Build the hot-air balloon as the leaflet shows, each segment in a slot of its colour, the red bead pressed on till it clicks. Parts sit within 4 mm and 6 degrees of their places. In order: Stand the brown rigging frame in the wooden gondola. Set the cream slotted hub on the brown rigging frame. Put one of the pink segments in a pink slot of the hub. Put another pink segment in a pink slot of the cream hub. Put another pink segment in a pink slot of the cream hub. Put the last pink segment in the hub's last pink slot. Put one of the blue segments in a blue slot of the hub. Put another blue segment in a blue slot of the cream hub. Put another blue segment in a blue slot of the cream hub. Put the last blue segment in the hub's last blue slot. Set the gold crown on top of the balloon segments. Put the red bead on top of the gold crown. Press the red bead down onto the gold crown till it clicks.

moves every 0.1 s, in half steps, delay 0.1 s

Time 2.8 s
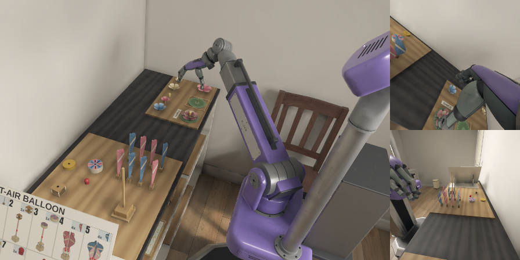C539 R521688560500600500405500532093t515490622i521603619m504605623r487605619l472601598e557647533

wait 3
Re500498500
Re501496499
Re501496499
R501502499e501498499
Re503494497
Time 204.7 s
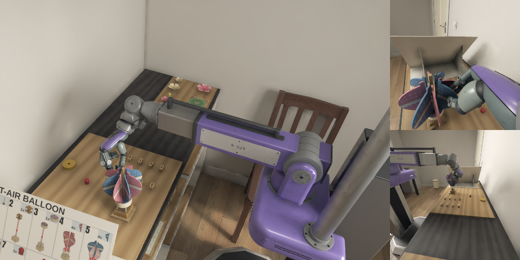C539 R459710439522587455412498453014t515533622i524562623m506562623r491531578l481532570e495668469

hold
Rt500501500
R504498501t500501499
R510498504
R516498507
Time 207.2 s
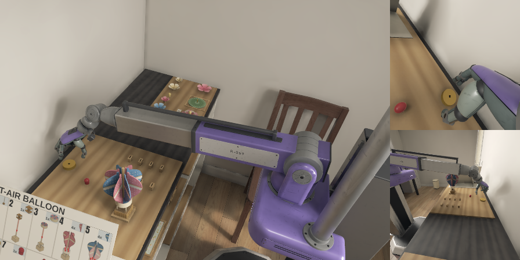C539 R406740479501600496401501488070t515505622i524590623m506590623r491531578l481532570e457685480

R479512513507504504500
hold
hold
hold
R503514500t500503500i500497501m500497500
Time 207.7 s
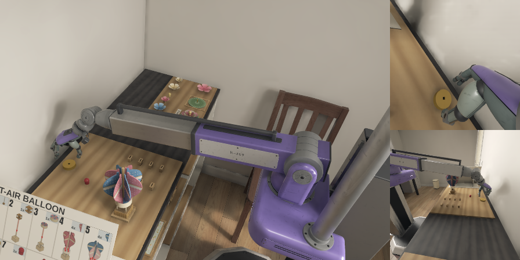C539 R401743482500600500400500490070t515505622i524590623m506590623r491531578l481532570e452689480

R504530499t500506500i500499500m500498500r500500499
R504538499t501510499i500497500m500496499r500499497l501499498
R503538500t500500499i500499500m500499500r501500500l501500501
R501536501t500499500i500501500m500498500r501500500l501500501
R501528501t500496500i499500500m500501500r500500501
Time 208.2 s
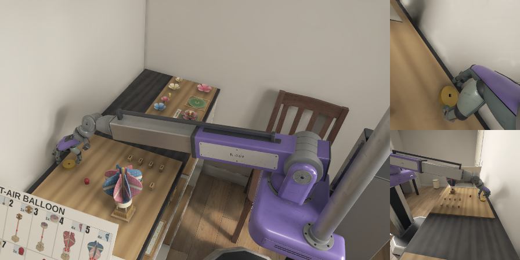C539 R402752481500600500400500490061t515511622i524587623m506587623r492531577l482532570e452695479

R503514500t500498500i500499500
R503502500m500501500
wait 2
Rt500501500i500499500m500498500
Rt500504500i500495500m500495500
hold
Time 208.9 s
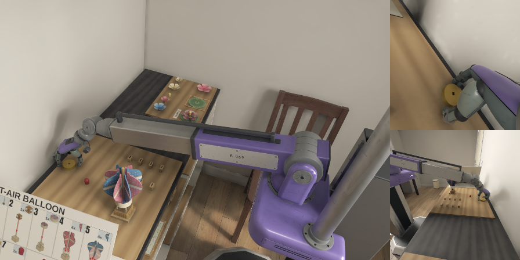C539 R402755481500600500400500490062t515509622i524586623m506587623r492531578l482532570e452699480

Rt500504500i500496500m500495500
Ri500496500m500495500
Rt500502500i500495500m500495500
Rt500502500m500495500
Rt500503500i500495500m500495500
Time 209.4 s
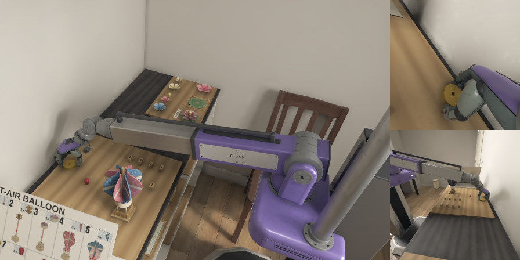C539 R402755481500600500400500490050t515514622i524578623m506579623r492531578l482532570e452699480

Rt500503500i500495500m500495500
Rt500499500i500495500m501500500
Rt500504500i500499500m500499500r500500499
Rt500510499i499498500m500497499r500499497l501500498
R503496500t501515497i499496499m500494498r500499496l502499496
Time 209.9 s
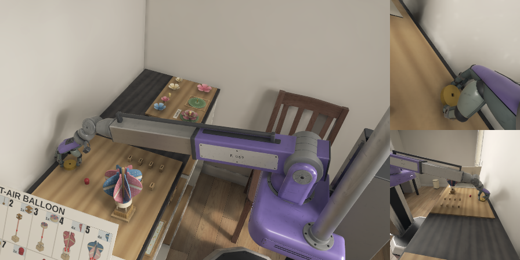C539 R402755481500600500400500490047t515514622i524575623m506576623r492531578l482532570e452699480

R501484501t501513498i499494499r500499496
R501468501t501513498i500492499m500492498r500499496l502499496
R501456501r500499496l501499496
R501452499r500499496l501499496
R501456499499500499500r500499496l501499496
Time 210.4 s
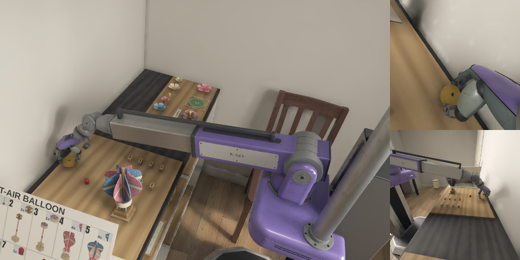C539 R402748481500600500400500490044t515516622i524575623m506575623r492529573l483530564e452694480

R501466501r500499496l501500497
R501480501m500493499r500499496
Rr500499496l500501498
hold
Rr500500496l500501498
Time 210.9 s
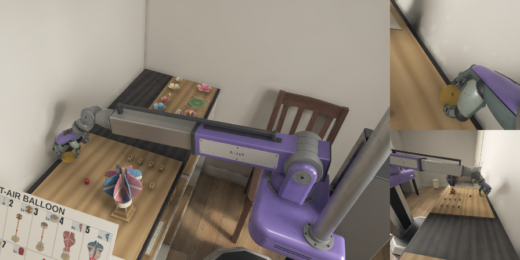C539 R401743481501600500400500490044t515516622i524575623m506575623r492528568l484530559e452688480

R504494499
R517484489500496500500
R534472477500492500500
R552456461500488500500r500501498
R563442450500486500500
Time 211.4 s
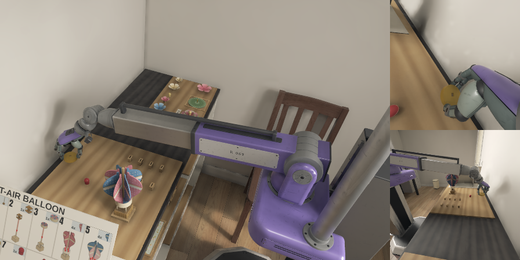C539 R406739478500600500401500487044t515515622i524575623m506575623r492528565l483531557e455686478

R570434446500486500500
R570434446499486499500
R569430447499486499500
R567428446499486499500
R567426446500486497500
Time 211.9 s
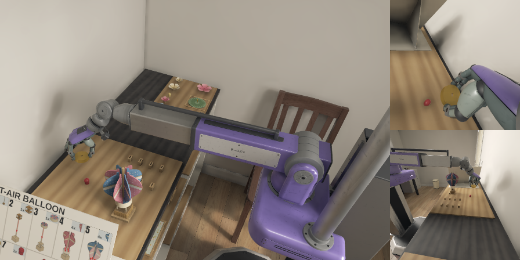C539 R423723464500600500403500475044t515515622i524575623m506575623r492529565l483531557e471672468

R567426446500486497500
R566426447499484499500
R565426446499482499500
R567428446500480497500
R570432443500478497500
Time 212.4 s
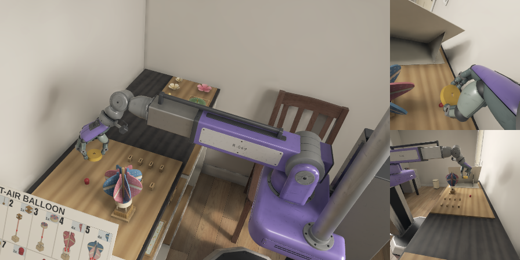C539 R440704449501600501408501461044t515515622i524575623m506575623r492529565l483531557e486656458

R575442441499474499500
R579448440499470499500
R584458440501468499500
R583468441501468499500
R566486456500472500500t502514497i498493499r499500498
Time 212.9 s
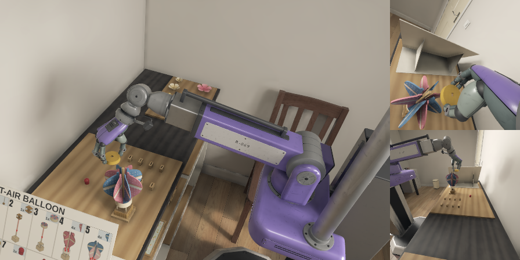C539 R460691434501600502420503440044t515515622i524575623m506575623r492529565l483531557e502645448

R545502471500480500500
R524518487499490499500
R508526497499496499500
R501518501
hold
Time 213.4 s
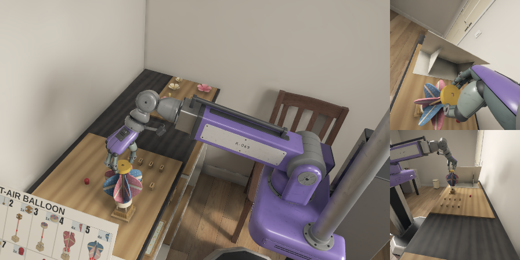C539 R468694428501600503428503430044t516515622i523575623m506575623r492529564l483531557e509646444

hold
R501498501
hold
R501502501t500514498
R501506501
R501506501
R501506501
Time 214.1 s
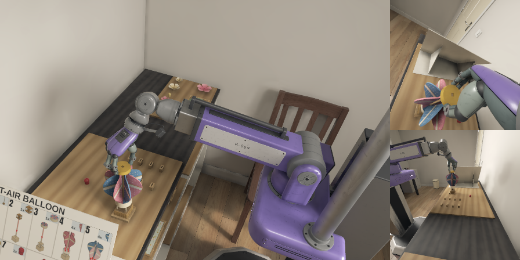C539 R467695428501600502428503430044t516515622i523575623m506575623r492529564l483531557e509648444

R501506501
R501506501
hold
hold
Rt499514497
hold
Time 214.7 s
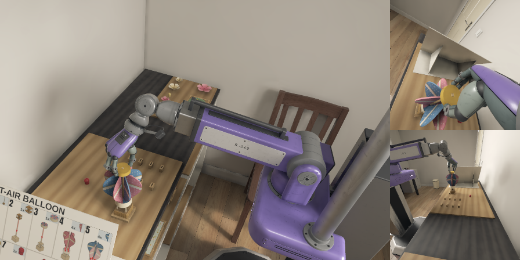C539 R467697428501600502428503430044t516515622i523575623m506575623r492529564l483531557e509649444

R503500503
R503504503
R501508501
R501512501
R501512501t501511498i500495500m500495499
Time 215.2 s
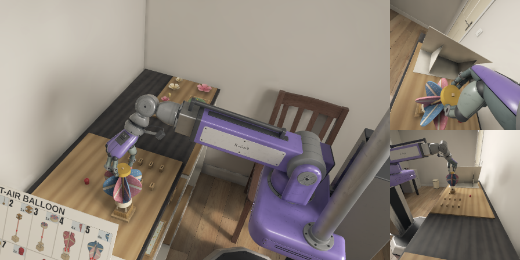C539 R468698428501600502428503430044t515515622i523575623m506575623r492529564l483531557e509650444

Rt500504500i500498500m500498500r500500499
Rt500499500i500501500m500501500r500500499l500500499
Rr499500500l499500500
Rm500501500r499500500l500500501
Rt500499500i500501500m500501500r500500501l501500501
Rt500497500i500503500m500503500r501500500l501500500
